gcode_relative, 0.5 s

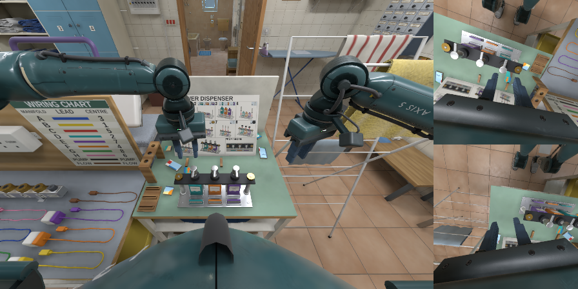R 381 -223 265, 0 0 -100, -36 93 0, 33. L 398 83 258, 0 0 -100, -9 100 0, 33. Base. Head 0 44. Camera 112 0 565, 72 0 -69, 0 -100 0

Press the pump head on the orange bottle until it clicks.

T2 G91 G1 X-16.1 Y106.1 Z1.5 A0.1 B0.1 C4.6 S32.8
